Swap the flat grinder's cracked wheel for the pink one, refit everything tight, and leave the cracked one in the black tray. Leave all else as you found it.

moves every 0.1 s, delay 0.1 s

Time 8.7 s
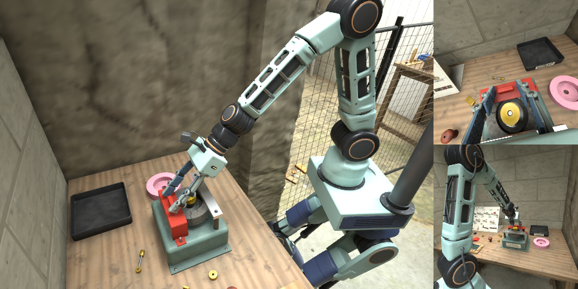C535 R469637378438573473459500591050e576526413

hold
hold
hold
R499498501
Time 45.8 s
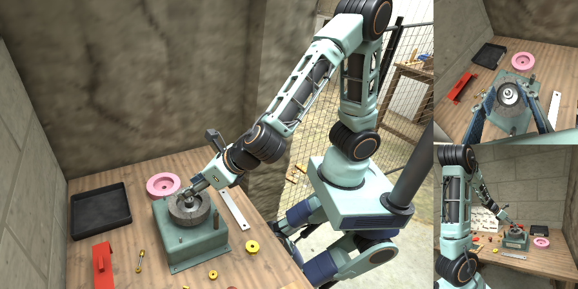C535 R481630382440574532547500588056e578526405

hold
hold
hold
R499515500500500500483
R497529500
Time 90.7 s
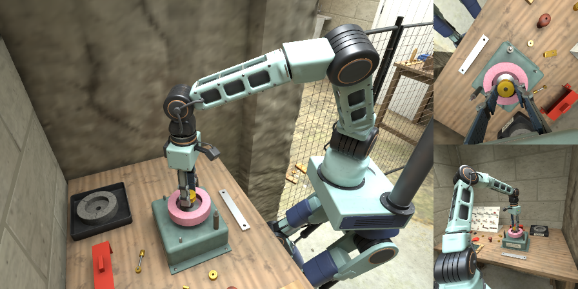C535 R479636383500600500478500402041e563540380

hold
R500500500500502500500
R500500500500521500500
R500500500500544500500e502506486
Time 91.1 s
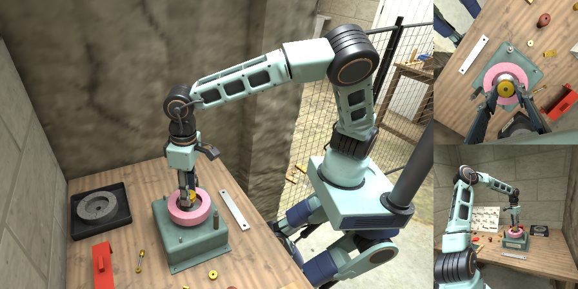C535 R479636383500600500477500403040e563540380

R500500500500556500500
R500501500500557499500
R500501500500558499500
R500501500500558500500e501512481
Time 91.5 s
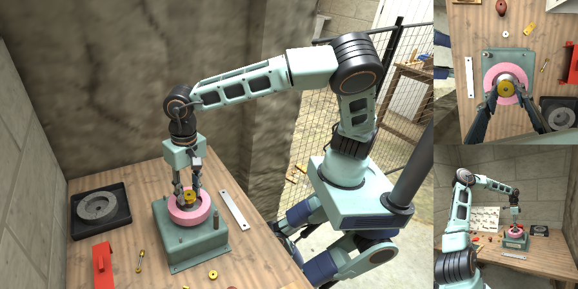C535 R479636383500600500412500453040e564543372

R500501500500559499500
R500501500500557499500
R500501500500558499500e499516480
R500501500500558498500
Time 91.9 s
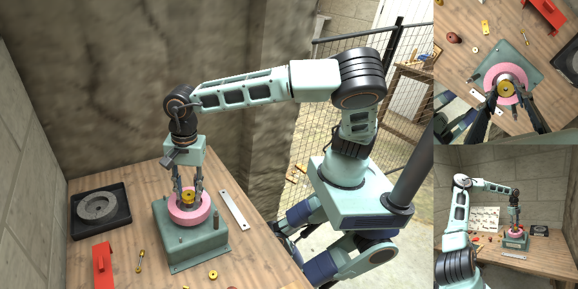C535 R479636383499600500404499527040e564547366

R500501500500557498500
R500501500500558498500
R500501500500558498500e495519485
R500501500499559499500
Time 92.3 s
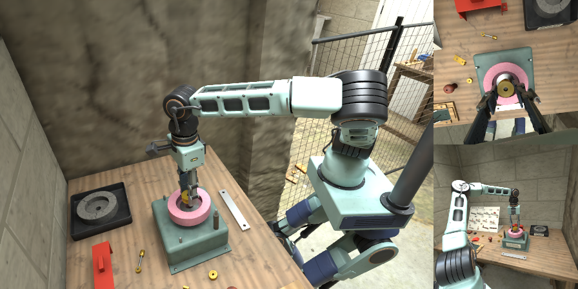C535 R479636383499600500458499591040e564554358

R500501500499558499500
R500501500499558499500e495519488
R500501500499558499500
R500501500499557499500
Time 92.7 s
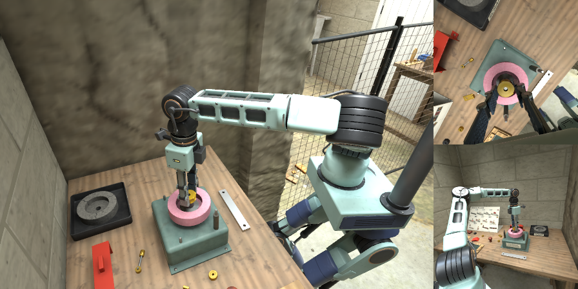C535 R479636383500600501544500590040e562563352

R500501500499558499500e495518490
R500501500500558500500
R500501500500557500500
R500501500500557499500
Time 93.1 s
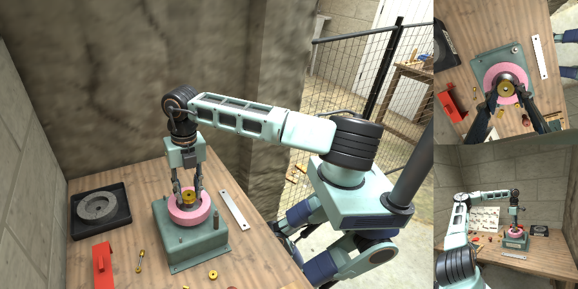C535 R479636383500600500597500525040e560570348

R500501500500557499500e495518494
R500501500500559499500
R499501500500559499500
R499501500499558498500e493515497
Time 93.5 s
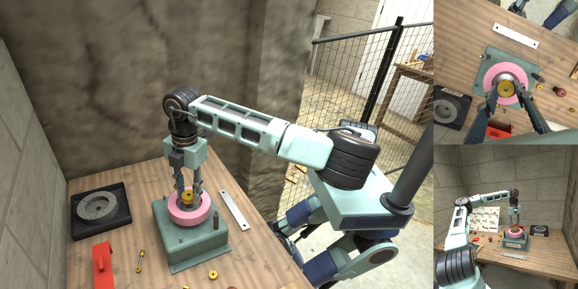C535 R479636383499600500581501442040e559577345

R499501500499557498500
R499501500499556499500
R499501500499551499500
R499501500499544499500e495510500
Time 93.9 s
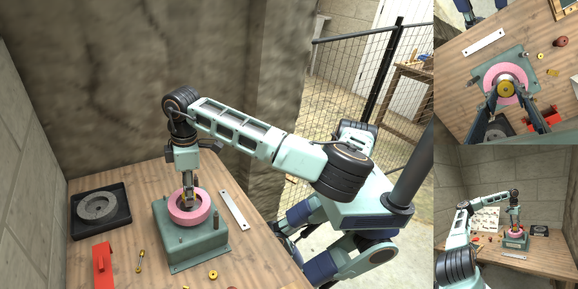C535 R479636383499600501509501400040e557583343

R499500500499538500500e492521498
R500500500499524500500e493520498
hold
hold
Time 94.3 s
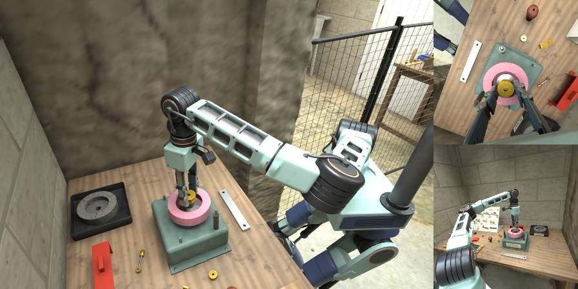C535 R479637383500600501457501410040e554590343

hold
R499500500499500500510
hold
hold
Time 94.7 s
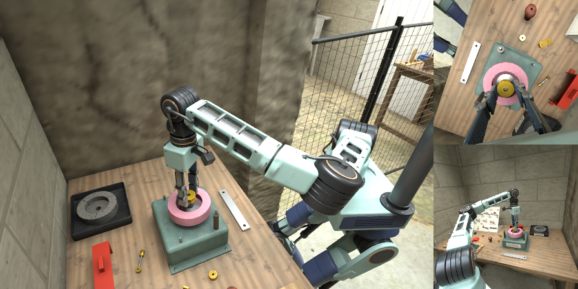C535 R479637383500600501456501410045e554591343

hold
R501500500500487501500e505488500
R500500500500464501500
R501500500500448501500
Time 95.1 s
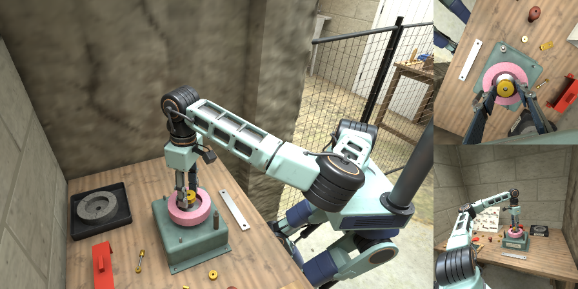C535 R479637383500600500479500402050e556586343

R500501500500442501500
R500500500500443501500
R500499500501442501500
R500499500501441501500
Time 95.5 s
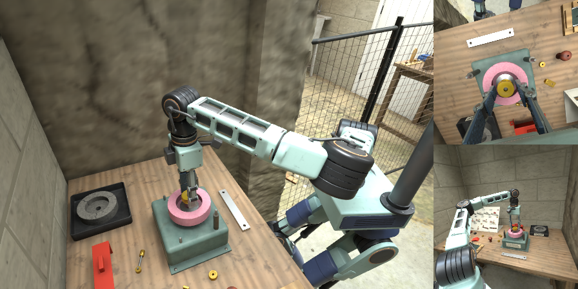C535 R479637383500600499551500414050e557581344

R500500500500441501500
R500500500500442500500e503487505
R500500500501442501500
R500500500501443501500
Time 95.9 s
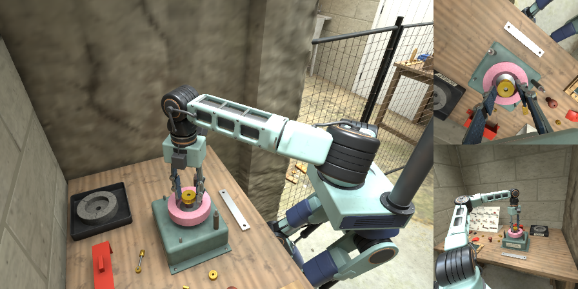C535 R479637383500600500599500484050e559574346

R501500500500441501500
R500500500500441501500e503485508
R500500500500442501500
R500500500500443501500
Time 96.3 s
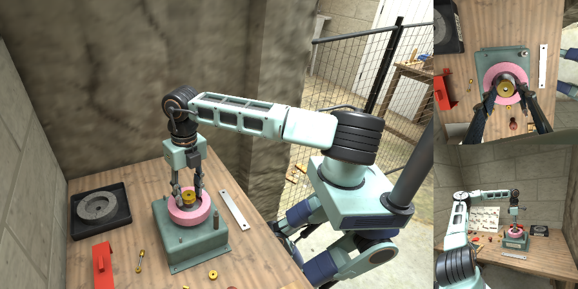C535 R479637383500600500569500573050e561566350

R500499500500441501500
R500499500500442501500
R500500500500443501500e502486510
R500500500500442501500e502491507
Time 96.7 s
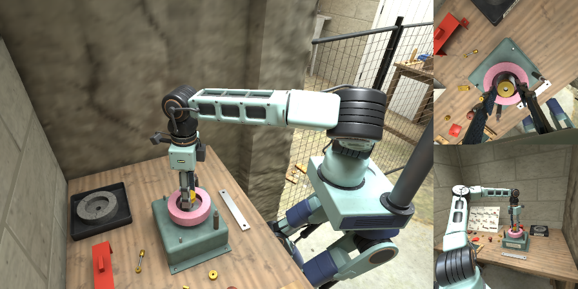C535 R479637383500600499488501599050e563558355

R500500500501442501500
R500500500500442501500
R500499500500442501500
R500500500500443500500e501486515
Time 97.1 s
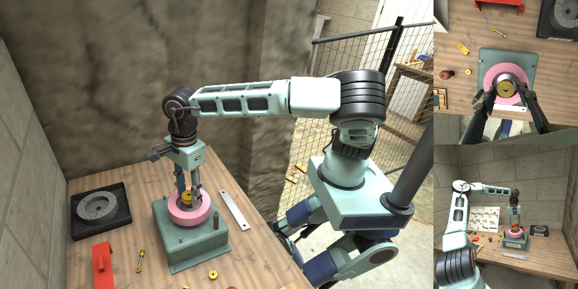C535 R479637383500600500422500563050e563554359

R500500500500443500500
R500500500500443501500
R501499501500442501500
R501499500500442501500e500488516
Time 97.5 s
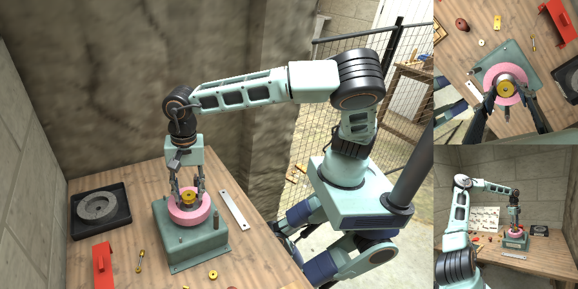C535 R479637383500600500402500482050e564547367

R499500500500442501500
R500500500500443500500
R500500500500442500500
R500500500500454500500e498491519
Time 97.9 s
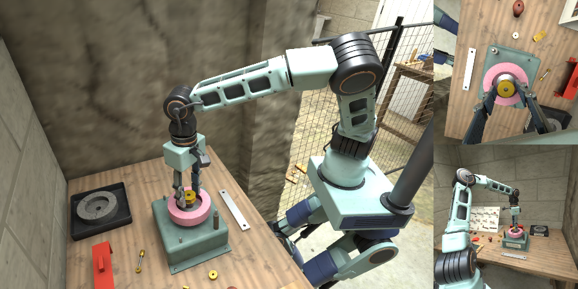C535 R479637383500600500460500408050e564541376

R500499500500478500500
hold
R500500500500500500500
hold
R500501500500500500477
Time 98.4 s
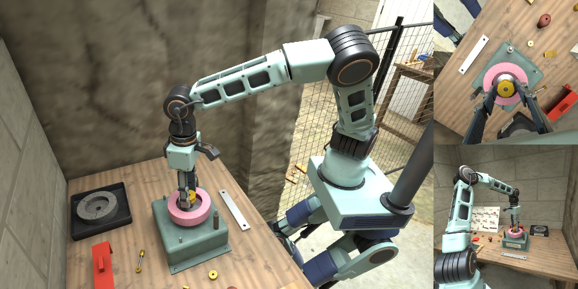C535 R479636383500600500479500402050e563540379

hold
hold
hold
hold
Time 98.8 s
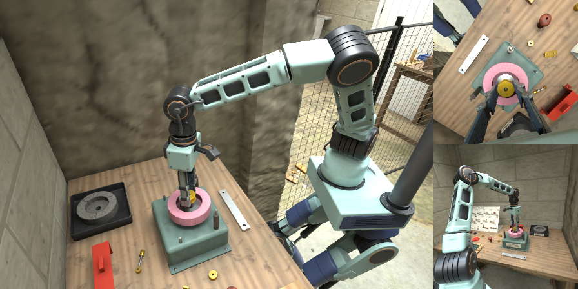C535 R479637383500600500479500402040e563540379

hold
R500500500500513500500
R500500500500535500500
R500500500500549500500
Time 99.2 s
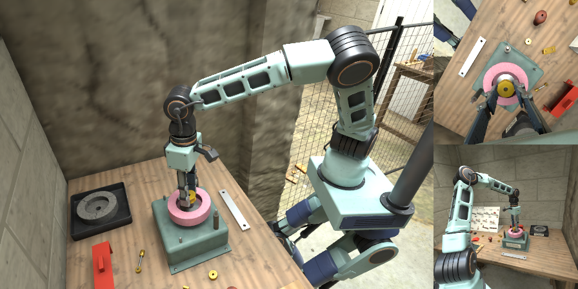C535 R479637383500600500465500406040e563540379

R500500500500555499500
R500500500500555499500e501510482
R500500500500554499500
R500500500500555499500
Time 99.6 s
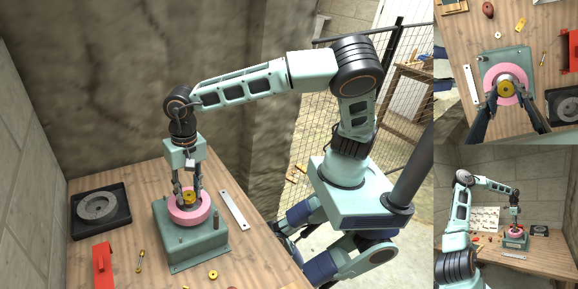C535 R479637383500600500408500460040e564543373

R500500500500555499500
R500500500500554499500e499515481
R500500500500555498500
R500500500500555498500
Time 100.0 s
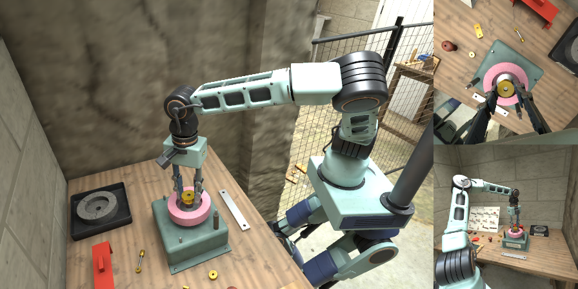C535 R479637383499600500409499541040e565548365

R500500500500554498500
R500500500499556499500
R500500500499554499500e496518485
R500500500499554499500
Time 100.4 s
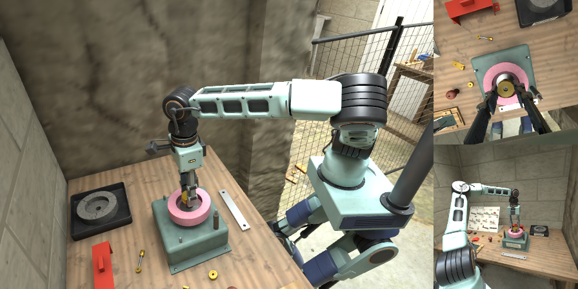C535 R479637383499600501468499595040e564554358

R500501500499555499500
R500501500499556499500
R500501500499555499500
R500501500500554500500e496518489
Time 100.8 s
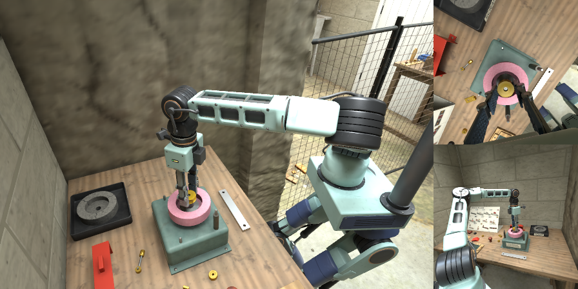C535 R479637383500600500548500588040e562562352

R500501500500554500500
R500501500500555499500
R500501500500555499500
R500501500500555499500e495518492
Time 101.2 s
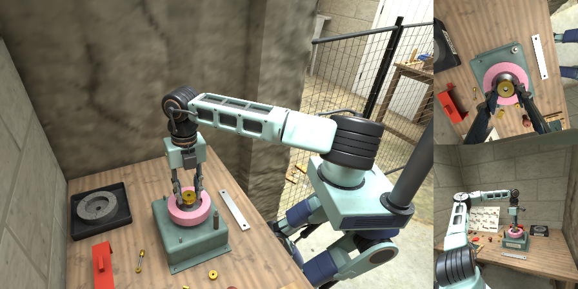C535 R479637383500600500597500525040e561569348

R500501500500556499500
R500500500500555499500
R499500500499554498500
R499500500499547498500e493514498
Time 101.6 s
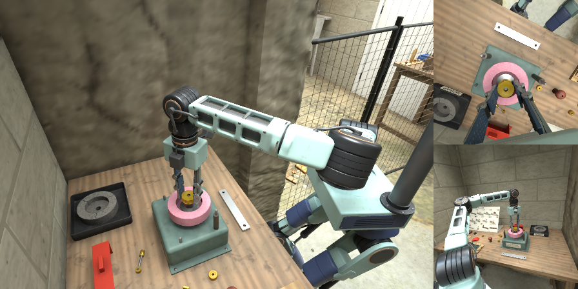C535 R479637383499600501578501437040e559577345

R499500500499533499500
R500500500499523499500
R500500500499520499500
R500500500499520499500
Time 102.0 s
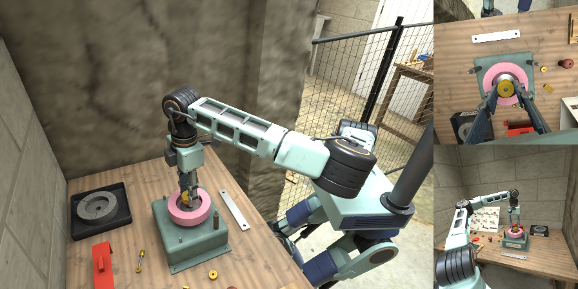C535 R479637383499600501550501413040e558581344

R499500500499520499500
R499500500499517500500
R500500500499512500500
R500500500499508500500
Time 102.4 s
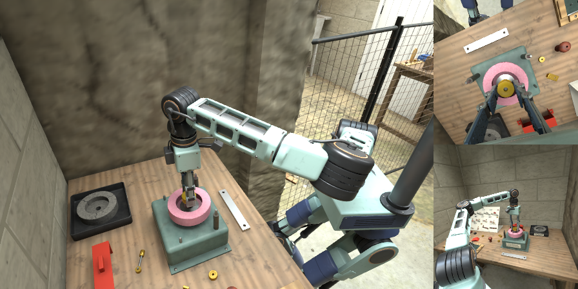C535 R479637383500600501526501403040e557582344

R500500500499507500500
R500500500499508500500
R500500500500499500500
hold
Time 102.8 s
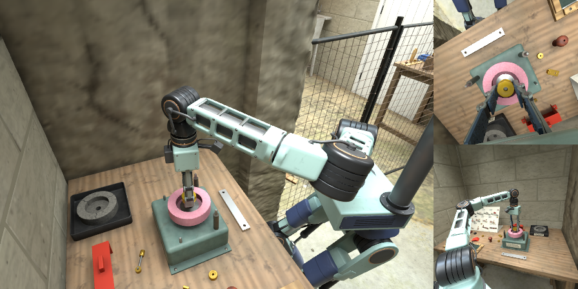C535 R479637383500600500519501402040e557582343

hold
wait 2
R500500500500504500500
R500500500500509499500
R500500500500511499500
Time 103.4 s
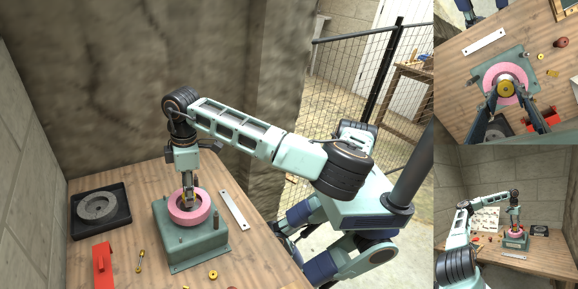C535 R479637383500600501518501402040e557582344

R501500500500511500500
R501500500
R501500500499505500500
hold
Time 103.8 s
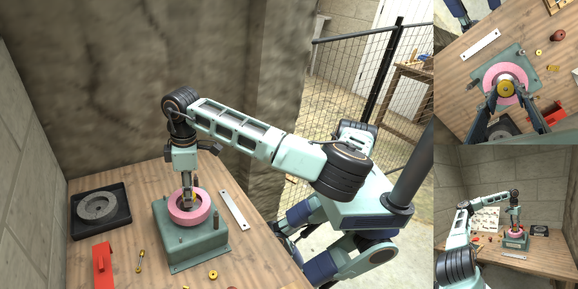C535 R479637383500600501509501400041e557583343

hold
R500499500500502500515
hold
R500498500
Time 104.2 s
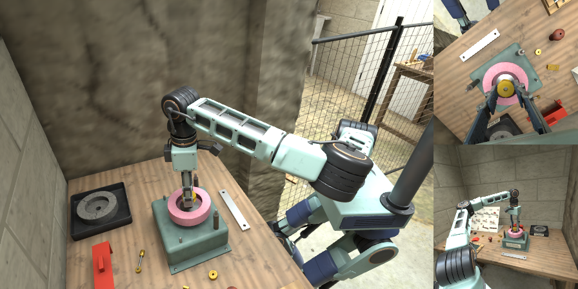C535 R479637383500600501507501400043e557583343

R500495500500500500500
R502483501500497500500
R504473504500493500500e505474509
R511480511500481500500e510471508
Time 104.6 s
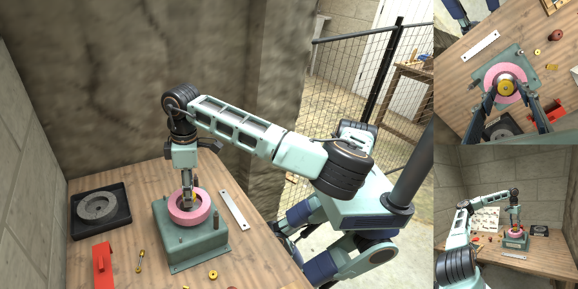C535 R479633383500600501508501400056e557581344

R517495516500469500500
R520507518500464500500
R520512519500464500500
R520515519500463500500
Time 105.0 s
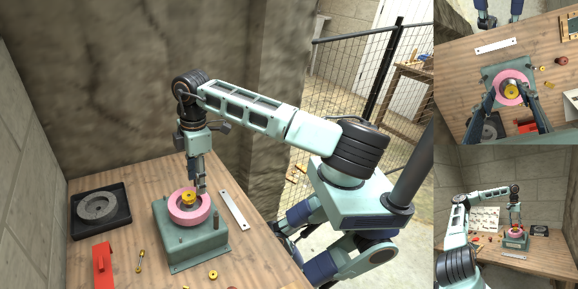C535 R486629389500600500546500411056e563571346

R520515519501463500500
R520514519501463500500
R521514519500463500500
R521514520500463500500e509485507
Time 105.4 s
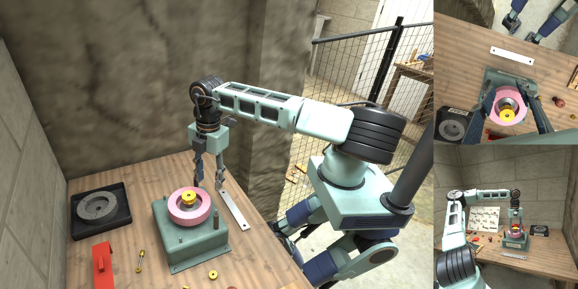C535 R495636397500600500586500449056e568564347

R520515519501463500500
R520518519501463500500
R520523519500464500500
R518534517500468500500
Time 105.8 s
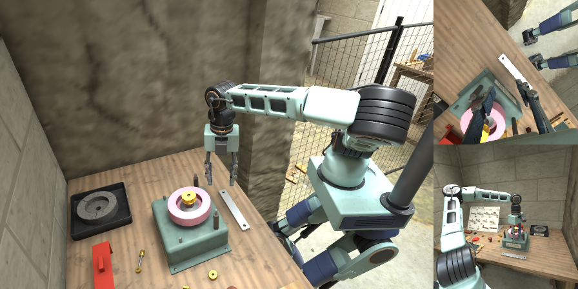C535 R504643405500600500600500502056e572556352

R514543513501473501500
R508541508501483501500
R503531503
R501517501
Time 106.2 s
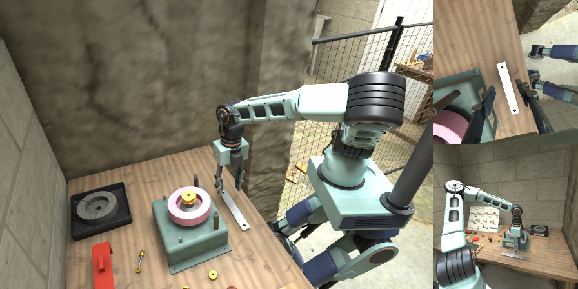C535 R510659411500600500591500540056e569553356

R500505500
R500500500500500500500
hold
hold
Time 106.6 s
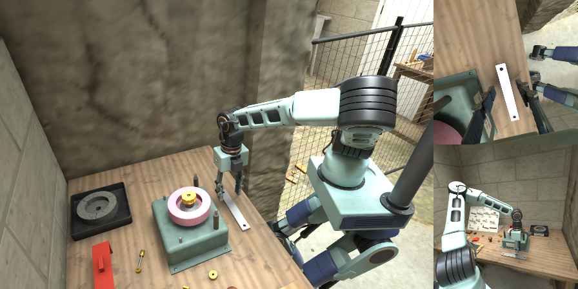C535 R510664412500600500591500541056e567555356

R499511500500500500494
R498521501
R499521501
R500514500
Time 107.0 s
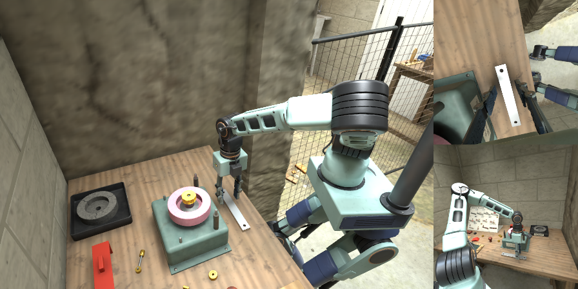C535 R510670412500600500591500541050e564557356

R500507500
hold
hold
R500501500500500501465
hold
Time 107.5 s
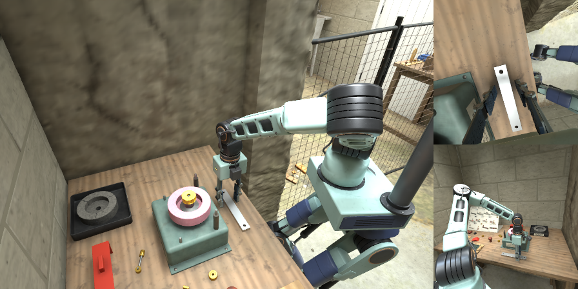C535 R510672412501600500591500541050e562558356

R499501500500500500500
hold
hold
R500501500
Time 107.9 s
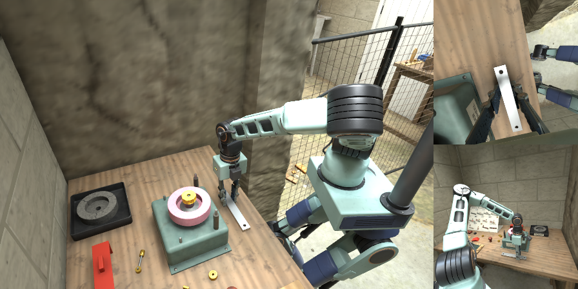C535 R510672412501600500591499541027e562558356

R500493500
R499478500e511493499
R497462498e517488500
R494451495e520485501
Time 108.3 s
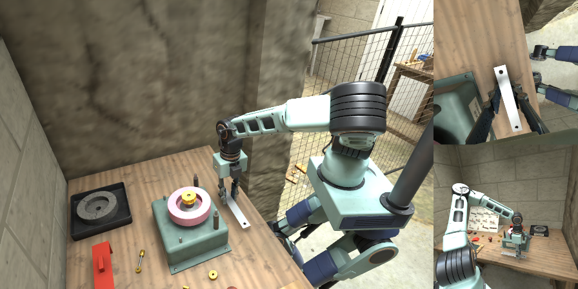C535 R510668412500600500591500541027e564557356

R489447492e517487502
R483449488
R478454485
R472456481
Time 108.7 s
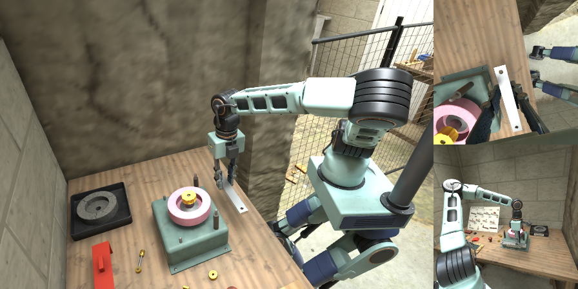C535 R505647408500600500591500541027e572551356

R468459478
R467464477
R473478481
R484501489
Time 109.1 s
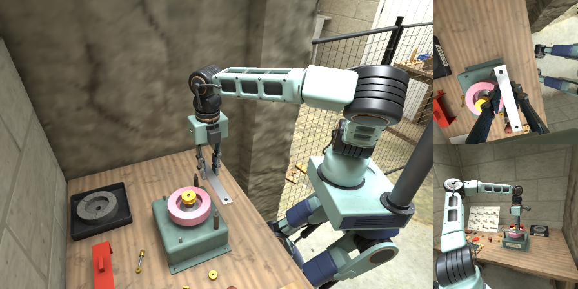C535 R492629399500600501591499541027e569551358

R493512495
R498508498
hold
hold
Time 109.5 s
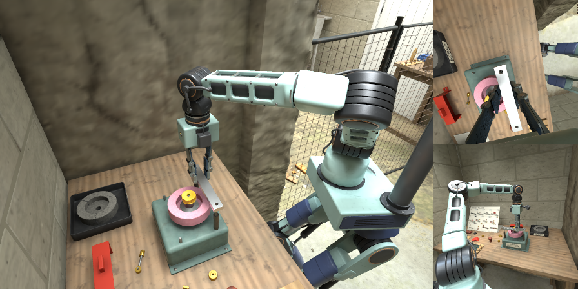C535 R487630396500600500591500541027e566553357

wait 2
R500501500
R500503500
R500505501
R499505501
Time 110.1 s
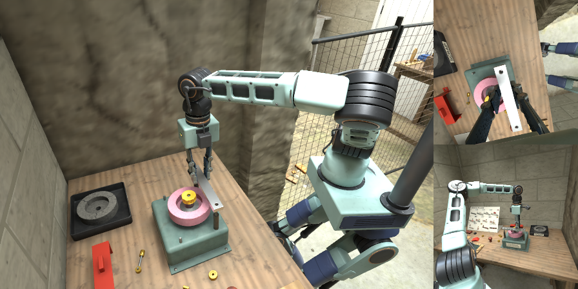C535 R487631396500600500591500541027e566553357

R499505500
R500505500
R500506500
R500506500
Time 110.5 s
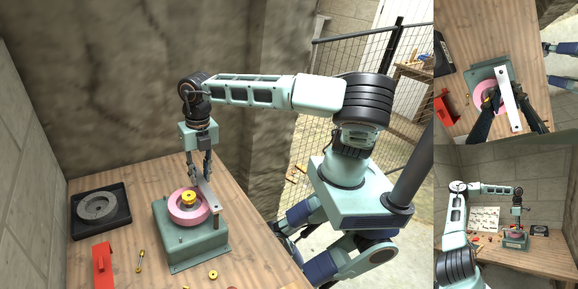C535 R487633396500600500591500541027e566554357

R500505500
R500504500
R500505500
R500506500
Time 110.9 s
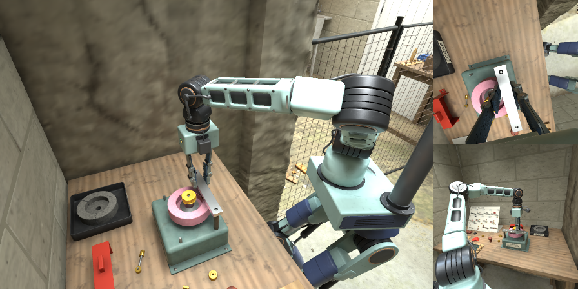C535 R487636396500600500591500541027e565555356

R500505500
R500505500
R500504500
R500500500
